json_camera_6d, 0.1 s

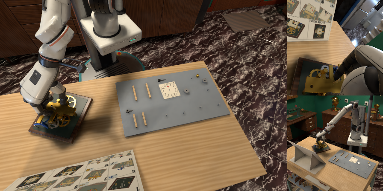R -344 45 621, -6 50 86, -63 65 -42, 18, tips 22 40 177, 21 95 178, 9 64 89, -14 61 80, -31 59 72. Base. Camera 661, 5 -49 -87
{"arm": {"position": [-0.344, 0.045, 0.621], "rotation": [0.771, 0.574, -0.276, -0.633, 0.647, -0.424], "gripper": 0.018, "thumb": [0.022, 0.040, 0.177], "index": [0.021, 0.095, 0.178], "middle": [0.009, 0.064, 0.089], "ring": [-0.014, 0.061, 0.080], "little": [-0.031, 0.059, 0.072]}, "base": [0.000, 0.000, 0.000]}

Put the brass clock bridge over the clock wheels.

{"arm": {"position": [-0.344, 0.046, 0.623], "rotation": [0.771, 0.574, -0.276, -0.633, 0.646, -0.426], "gripper": 0.003, "thumb": [0.024, 0.066, 0.169], "index": [0.025, 0.070, 0.170], "middle": [0.009, 0.064, 0.089], "ring": [-0.014, 0.061, 0.080], "little": [-0.030, 0.059, 0.073]}, "base": [0.000, 0.000, 0.000]}
